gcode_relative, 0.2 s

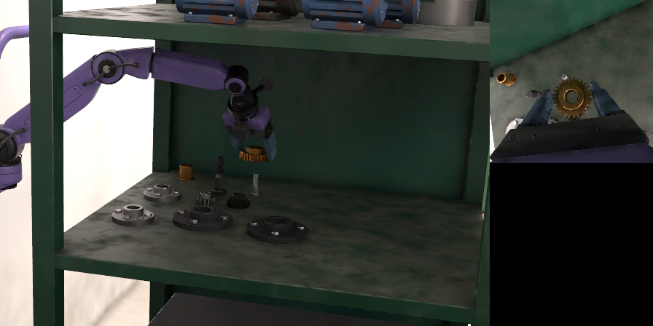R 643 221 1108, 11 57 -82, 97 -22 -2, 72. Camera 1018 -1588 1514, -21 95 -23, 97 23 5

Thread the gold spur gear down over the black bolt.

G91 G1 X-34.7 Y19.2 Z5.3 A0.3 B-0.1 C6.9 S56.0
